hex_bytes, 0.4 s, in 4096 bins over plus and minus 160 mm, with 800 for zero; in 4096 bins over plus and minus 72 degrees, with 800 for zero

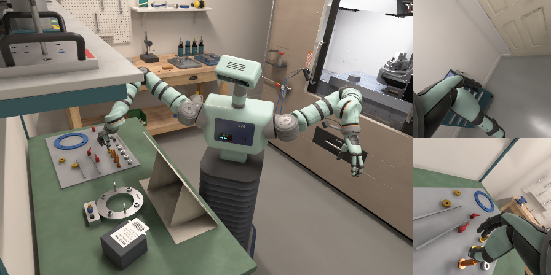R -468 761 1194, -1 100 -1, -74 0 67, 33, tips 13 16 105, 21 62 106, 5 62 105. L 538 578 835, 0 100 0, -18 0 98, 81, tips 13 10 103, 18 -89 104, 3 -90 105. Base. Camera 882, 2 50 87, 100 -5 0

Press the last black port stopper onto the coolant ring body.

583B028058017FC9D0969800800800800800800800800800800800800800800800000800800800800800800800800800800800800
